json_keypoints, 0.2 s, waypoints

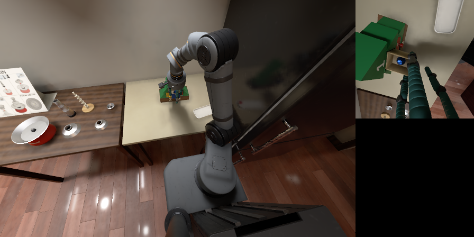R 565 63 941, 19 -1 -98, -54 -84 -10, 63. Camera 9 156 1542, 54 -10 -84, -18 -98 0
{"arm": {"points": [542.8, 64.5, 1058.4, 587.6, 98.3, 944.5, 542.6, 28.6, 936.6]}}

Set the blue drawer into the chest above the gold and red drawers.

{"arm": {"points": [556.3, 64.0, 1059.3, 600.0, 95.4, 945.3, 558.3, 30.5, 937.8]}}
